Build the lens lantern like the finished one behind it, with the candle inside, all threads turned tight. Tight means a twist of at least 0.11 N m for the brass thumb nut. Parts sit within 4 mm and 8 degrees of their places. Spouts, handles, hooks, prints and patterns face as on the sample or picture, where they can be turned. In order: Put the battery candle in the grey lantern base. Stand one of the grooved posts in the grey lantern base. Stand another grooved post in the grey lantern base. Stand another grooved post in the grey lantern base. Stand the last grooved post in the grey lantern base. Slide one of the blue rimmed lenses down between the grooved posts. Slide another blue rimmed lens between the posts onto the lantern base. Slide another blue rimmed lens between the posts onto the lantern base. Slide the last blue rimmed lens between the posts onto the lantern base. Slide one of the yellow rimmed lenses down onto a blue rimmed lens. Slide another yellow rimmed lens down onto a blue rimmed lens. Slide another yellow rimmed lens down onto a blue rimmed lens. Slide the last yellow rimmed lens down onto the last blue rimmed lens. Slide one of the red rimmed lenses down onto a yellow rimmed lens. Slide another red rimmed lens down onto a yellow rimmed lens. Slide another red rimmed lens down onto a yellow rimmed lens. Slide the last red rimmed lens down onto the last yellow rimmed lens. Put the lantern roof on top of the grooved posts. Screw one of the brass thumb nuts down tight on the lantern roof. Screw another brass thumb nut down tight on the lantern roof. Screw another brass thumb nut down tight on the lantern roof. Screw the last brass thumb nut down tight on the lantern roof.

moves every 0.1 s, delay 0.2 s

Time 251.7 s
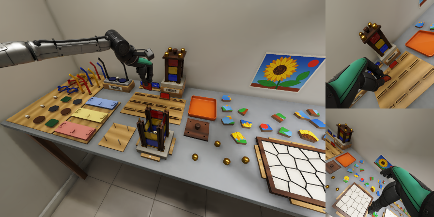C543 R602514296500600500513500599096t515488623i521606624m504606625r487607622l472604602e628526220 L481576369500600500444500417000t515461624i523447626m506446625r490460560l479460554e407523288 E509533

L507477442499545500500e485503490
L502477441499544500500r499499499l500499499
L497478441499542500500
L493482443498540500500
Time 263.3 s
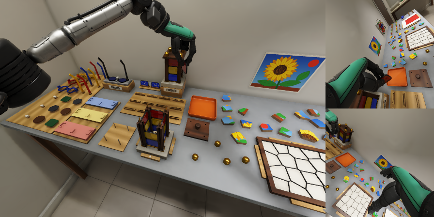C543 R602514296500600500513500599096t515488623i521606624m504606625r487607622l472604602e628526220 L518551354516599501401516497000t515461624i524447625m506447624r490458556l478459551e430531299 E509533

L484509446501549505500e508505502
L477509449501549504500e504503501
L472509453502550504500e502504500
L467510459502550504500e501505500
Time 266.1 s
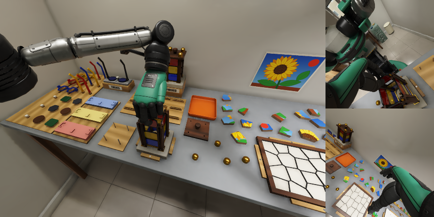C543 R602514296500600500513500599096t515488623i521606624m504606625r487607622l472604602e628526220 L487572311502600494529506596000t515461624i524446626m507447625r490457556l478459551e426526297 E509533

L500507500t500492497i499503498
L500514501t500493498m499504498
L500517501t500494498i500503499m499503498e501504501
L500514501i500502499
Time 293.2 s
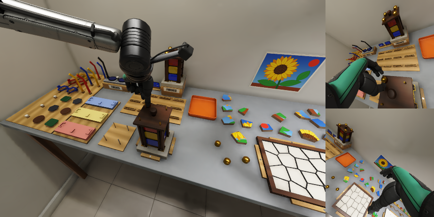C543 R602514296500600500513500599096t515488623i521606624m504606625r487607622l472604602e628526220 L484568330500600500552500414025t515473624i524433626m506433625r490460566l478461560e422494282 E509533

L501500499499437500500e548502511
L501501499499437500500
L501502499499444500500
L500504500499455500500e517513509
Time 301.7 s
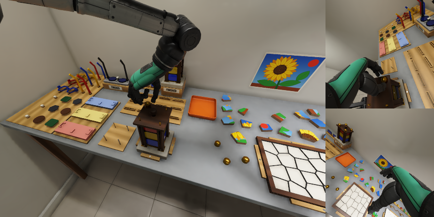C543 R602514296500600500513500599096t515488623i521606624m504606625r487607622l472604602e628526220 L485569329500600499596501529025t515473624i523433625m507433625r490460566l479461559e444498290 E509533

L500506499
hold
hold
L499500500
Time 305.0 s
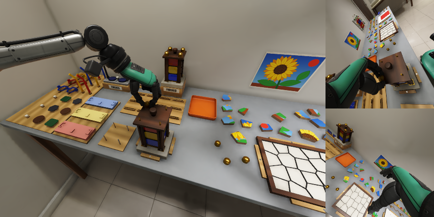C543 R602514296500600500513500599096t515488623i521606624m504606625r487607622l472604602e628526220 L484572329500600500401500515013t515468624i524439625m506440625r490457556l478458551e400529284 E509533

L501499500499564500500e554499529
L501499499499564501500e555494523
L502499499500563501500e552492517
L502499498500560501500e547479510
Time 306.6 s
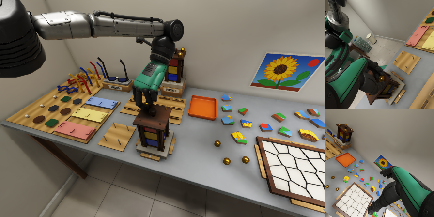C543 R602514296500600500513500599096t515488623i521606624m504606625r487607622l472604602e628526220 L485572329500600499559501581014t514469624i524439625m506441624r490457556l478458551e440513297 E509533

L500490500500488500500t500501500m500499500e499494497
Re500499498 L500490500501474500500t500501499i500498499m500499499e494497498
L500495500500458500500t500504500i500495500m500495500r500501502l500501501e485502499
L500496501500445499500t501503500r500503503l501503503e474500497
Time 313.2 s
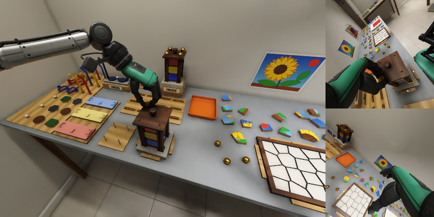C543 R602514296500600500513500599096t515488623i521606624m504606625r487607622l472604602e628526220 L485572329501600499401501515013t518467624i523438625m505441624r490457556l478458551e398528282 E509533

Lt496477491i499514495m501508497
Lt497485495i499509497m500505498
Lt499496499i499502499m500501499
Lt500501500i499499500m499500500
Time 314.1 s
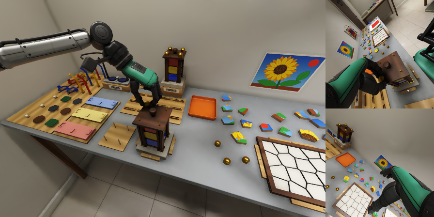C543 R602514296500600500513500599096t515488623i521606624m504606625r487607622l472604602e628526220 L485572329500600499401501515019t518471624i523435625m505438624r490457556l478458551e398528282 E509533

L500500500500497500500
L500500500500489500500
L499500500500478500500
L499499499500466500500e485491484
L499499499500461500500t499500500m500499500r500501502l500501501
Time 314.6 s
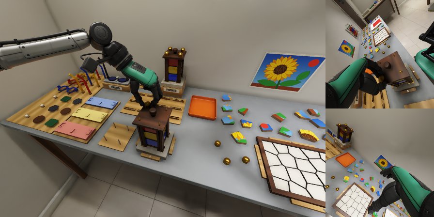C543 R602514296500600500513500599096t515488623i521606624m504606625r487607622l472604602e628526220 L485572329500600499400500505020t518471624i523435625m505437625r490457556l478458551e396527280 E509533

L500498499500465499500t498501500m501498500r500500504l501502503
L501499500500474499500r500501503l501503504
L501500500500486500500r500503504l501501505
Lt499501500i501500500r500502504
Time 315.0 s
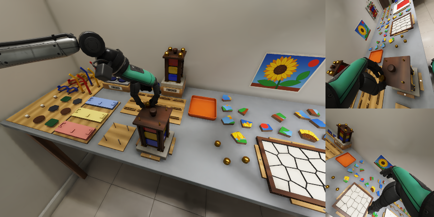C543 R602514296500600500513500599096t515488623i521606624m504606625r487607622l472604602e628526220 L484572330500600500411500454021t516471624i523435625m506436625r490458559l478460554e391524275 E509533

Lm500499500l500500503
Lr500500502
Lr500500502l500500502
Lm500500501r500500502
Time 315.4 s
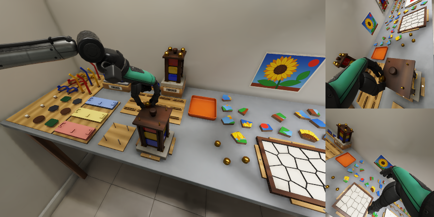C543 R602514296500600500513500599096t515488623i521606624m504606625r487607622l472604602e628526220 L485573329500600499413500451023t516472624i524435625m506434625r490460565l478460559e391524275 E509533

Lr500500502l501500501
hold
Li500501500m500501500
L500500500t499496501i500505500m500506500
L501500500
Lt500496500i500505500m500506500
Lt500496499i499501500m500502499
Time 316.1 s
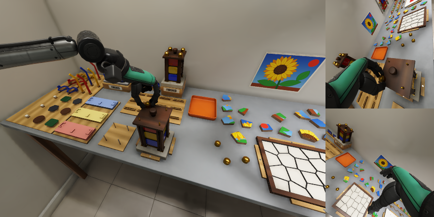C543 R602514296500600500513500599096t515488623i521606624m504606625r487607622l472604602e628526220 L485573330500600499413500451017t515470625i524438626m506439626r490460566l479461559e392524275 E509533

L500500500500503500500t502484495i499506498m500506497r500499499l500500499
L500500500500508500500t503474490i498511496m500511494r500500497l500500497
L501499500500514500500t503472489i498513495m500512494
L501499500500520500500t503472489i497513495m499513494r500500497l501500497
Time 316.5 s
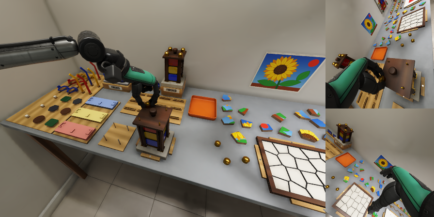C543 R602514296500600500513500599096t515488623i521606624m504606625r487607622l472604602e628526220 L485573330500600499411500455014t515468624i524440625m506440625r490460564l479460558e392524275 E509533

L501499500500523500500r500500497e507503508
L501499499500522500500t500473489m499512495l501499498
L501499499500515499500t498474490m500510495r500500497l500500498
L501499499t497475490m500509496l500500498
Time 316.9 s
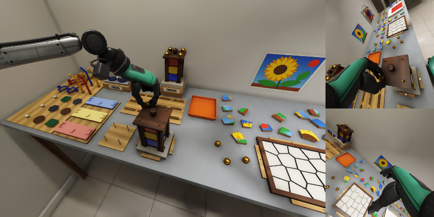C543 R602514296500600500513500599096t515488623i521606624m504606625r487607622l472604602e628526220 L485573330500600499401500485012t519468624i523439625m505442625r490460561l479460555e394526278 E509533

Lt496476490i499513495m501508496r500499497l500500498
Lt495477491m501507496l500499498
Li499512496
L501499499500503501500r499499499l500499499
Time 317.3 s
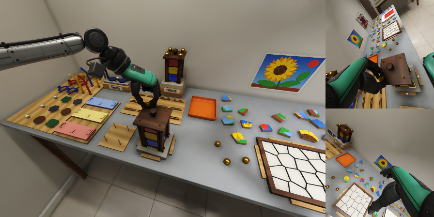C543 R602514296500600500513500599096t515488623i521606624m504606625r487607622l472604602e628526220 L485573330501600499401501488013t519468624i524439625m506442625r490460558l479460552e395527279 E509533

L501499498500509501500t494477491l500499499
L501499498500516500500r500499499
L501499499500521500500r500498499
L501499499500521500500
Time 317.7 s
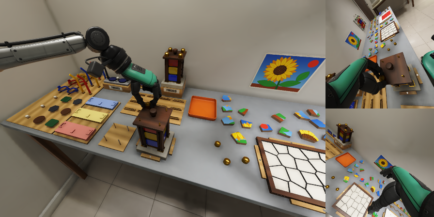C543 R602514296500600500513500599096t515488623i521606624m504606625r487607622l472604602e628526220 L485573330500600500400500499013t518468624i524439625m506441625r490459557l478458551e396528280 E509533

L501499498500519500500e512498510
L501499498500515500500
hold
hold
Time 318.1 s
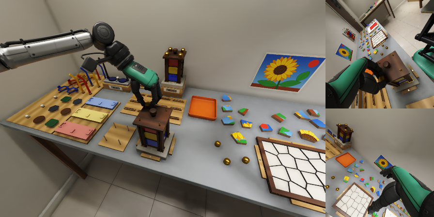C543 R602514296500600500513500599096t515488623i521606624m504606625r487607622l472604602e628526220 L485572329501600500403501525013t518468624i524439626m506441625r490457556l478458551e400527284 E509533

L501499498500501501500t493477491m500508497
hold
hold
L500499499
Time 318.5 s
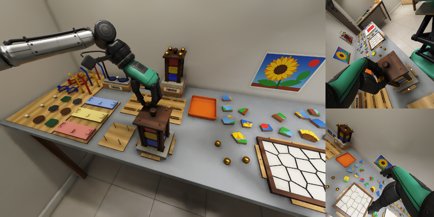C543 R602514296500600500513500599096t515488623i521606624m504606625r487607622l472604602e628526220 L485572329501600500404501527013t518468624i524439626m506442625r490457556l478458551e401527284 E509533

Lt497480493i498510496m500506497
Lt497491498i499505499m500503499
Lt500501500i500499500m500500499
Lm500499500
Lt499501500i500498500m500498500
Lt499501500i500498500m500497500
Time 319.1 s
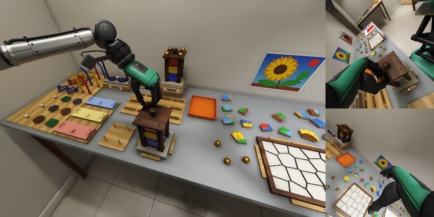C543 R602514296500600500513500599096t515488623i521606624m504606625r487607622l472604602e628526220 L485572329500600499404501527017t519471625i524438626m506441625r490457556l478458551e401527284 E509533

Lt499503499i500496500m500496500
Lt498509499i500491500m500489500r500502504l501502502
Lt498509500i500491500m500489500r500501504l501503503
Lt498505500r500502507l500502505
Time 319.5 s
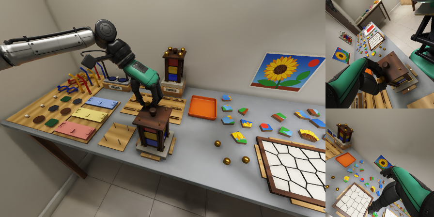C543 R602514296500600500513500599096t515488623i521606624m504606625r487607622l472604602e628526220 L485572329500600499404500527026t517475624i524433626m506435625r490458557l478459552e401527284 E509533

Lm500497500
Lt499499500r500500503l500500502
Lr500500502l501500502
L500492500r500500502
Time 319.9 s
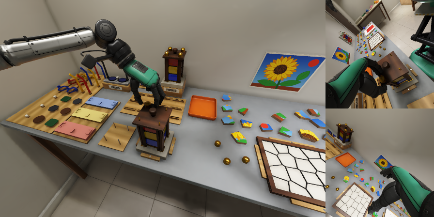C543 R602514296500600500513500599096t515488623i521606624m504606625r487607622l472604602e628526220 L485572329500600499404500527038t515479624i524427626m506427625r490459564l478461557e401527284 E509533

L500481500r500500502l500500502
L503472500500499500500l500500502
L506471499500497500500r500500501
L518483498500492500500
L533499496500485500500
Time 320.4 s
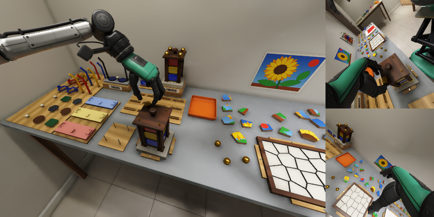C543 R602514296500600500513500599096t515488623i521606624m504606625r487607622l472604602e628526220 L486564329500600500404500526037t515479624i524427626m506427625r490459566l478461559e402525285 E509533

L547512495500477499500e513491507
L556517494500472499500e519484509
L561519493500468499500e529478511
L562521492500466499500e539473512
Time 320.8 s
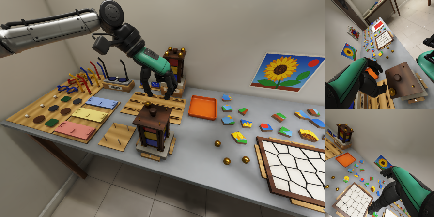C543 R602514296500600500513500599096t515488623i521606624m504606625r487607622l472604602e628526220 L503566328500600499400500497037t515479624i524427626m506427625r490459566l479461559e407521288 E509533

L560521491501466499500e548461507
L555521489501466499500
L551522488501466500500
L549522487500465500500e566480501
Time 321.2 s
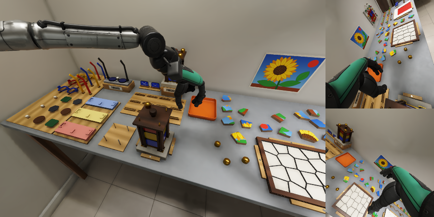C543 R602514296500600500513500599096t515488623i521606624m504606625r487607622l472604602e628526220 L524573326500600499410499457037t515479624i524427626m506427625r490459566l479461559e426507292 E509533

L546525486501465500500e565501505
L540533485501469499500e557521509
L532542486501475499500e550534510
L520548490500483499500
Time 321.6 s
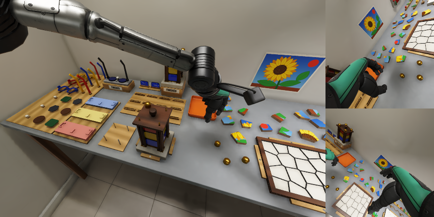C543 R602514296500600500513500599096t515488623i521606624m504606625r487607622l472604602e628526220 L545585321499600500444499417037t515479624i524427626m506427625r490459566l479461559e451506294 E509533

L511548494501491500500e522537508
L503541498501496500500e510535508
L501532498e504529506
L499519499e500518504
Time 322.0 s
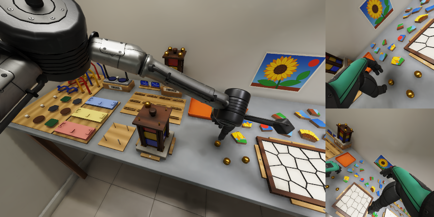C543 R602514296500600500513500599096t515488623i521606624m504606625r487607622l472604602e628526220 L551602318500600500458500409037t515479624i524427626m506427625r490459566l479461559e462521298 E509533

Le500506501
hold
hold
L500500500
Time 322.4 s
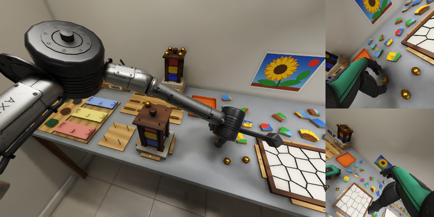C543 R602514296500600500513500599096t515488623i521606624m504606625r487607622l472604602e628526220 L551608318500600500459500409037t515479624i524427626m506427625r490459566l479461559e462525298 E509533

hold
hold
hold
hold
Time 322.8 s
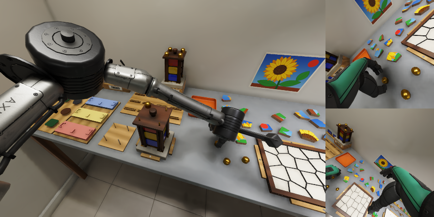C543 R602514296500600500513500599096t515488623i521606624m504606625r487607622l472604602e628526220 L551609318500600500459500409037t515479624i524427626m506427625r490459566l479461559e462525298 E509533

L500505499t500494500i500507500m500505500
L500510500t500489500i500512500m500511500e500512502
L500513500t500488500i500513500m500512500e498518503
L500511501t500493500i500507500m500505500e497517503
L500507500t500502500i500504500m500505500
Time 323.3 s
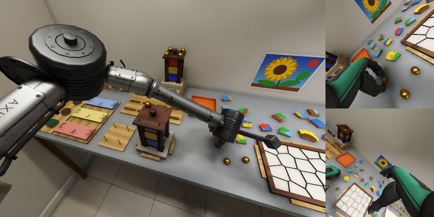C543 R602514296500600500513500599096t515488623i521606624m504606625r487607622l472604602e628526220 L551612318500600500459500409018t515470625i524438626m506437625r490459566l479461559e462529299 E509533

Lt500497499i499503499m500502499
Lt500492497i499504498m500504498r500500497l500499498
Lt501487496i499504498m500503498l501500497
Lm500504498r500500497l501499497
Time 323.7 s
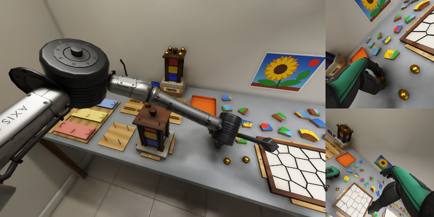C543 R602513296500600500513500599096t515488623i521606624m504606625r487607622l472604602e628526220 L551613318500600500459500409016t515470624i524441625m506439625r490459565l478461559e462531299 E509533

L500498500i499505499m500506498r500500497l501499498
L500488500r500500497l501500498
L500478500r500500497l500500498
L500474501500499500500
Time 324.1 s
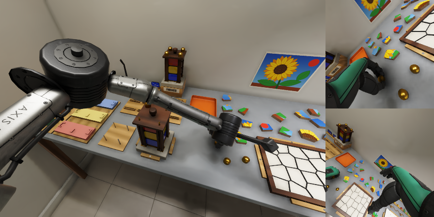C543 R602514296500600500513500599096t515488623i521606624m504606625r487607622l472604602e628526220 L551612318500600500459500409014t516468624i524440626m507438625r490459561l479460556e461530299 E509533

L500475501500495500500r500500497l500500498
L500468503500483500500e509483495
L500460504500471500500r500499498l500499498e515483493
L493451506500460500500e514499496
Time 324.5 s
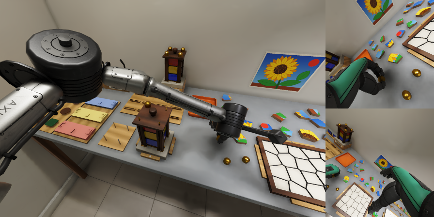C543 R602514296500600500513500599096t515488623i521606624m504606625r487607622l472604602e628526220 L551601319500600500468500405014t516468624i524440626m507438625r490460558l479460553e461525299 E509533

L482450507500454500500e510516500
L464456510500450500500r499499499l500499499e501507501
L449465513499450500500e493488500
L440473514500451501500e483468497
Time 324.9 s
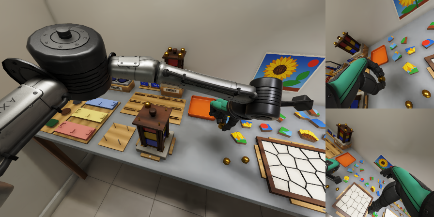C543 R602514296500600500513500599096t515488623i521606624m504606625r487607622l472604602e628526220 L546584321501600500518500402014t516468624i524440626m507438625r490459557l478459552e465527298 E509533

L436477513500452501500r500499499e481459494
L436480508500451501500e481455489
L439479505499450501500e484453484
L447482502499452501500e489462484
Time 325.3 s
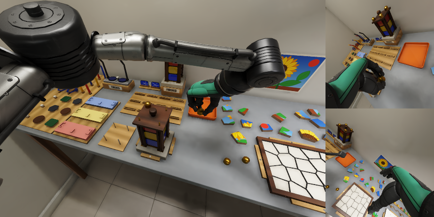C543 R602514296500600500513500599096t515488623i521606624m504606625r487607622l472604602e628526220 L519573325501600501581500441014t516468624i524440626m507438625r490458556l478458551e457512296 E509533

L457482502499457500500e492470486
L471494499499469500500
L484504499499481501500
L493507500500491501500
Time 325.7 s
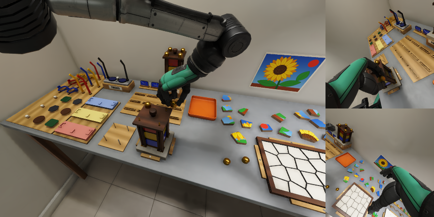C543 R602514296500600500513500599096t515488623i521606624m504606625r487607622l472604602e628526220 L503567325500600500600500490014t516468624i524440626m507438625r490457556l478458551e453500291 E509533

hold
hold
hold
hold
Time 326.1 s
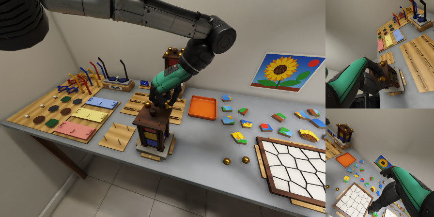C543 R602514296500600500513500599096t515488623i521606624m504606625r487607622l472604602e628526220 L500569325500600500600500502014t516468624i524440626m507438625r490457556l478458551e452501291 E509533

hold
hold
L500502499
L500504499
L500506499
